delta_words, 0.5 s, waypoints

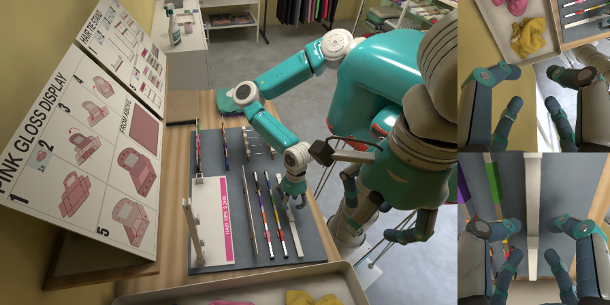R 193 777 500, 1 99 -10, 77 -8 -64, 41, tips 0 -27 123, 28 0 123, 0 27 123, -27 0 123. L 179 309 176, 0 100 0, -57 0 82, 42, tips 0 28 123, 28 0 123, 0 -28 123, -28 0 123. Base. Camera 861, -2 72 69, 100 3 0

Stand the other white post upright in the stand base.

R down 54 near 6 tipleft 1 open 1t500500500i500500500m500500500r501500500 L right 0 tipaway 0 close 1i501500500m500499500r499500500 B500500500
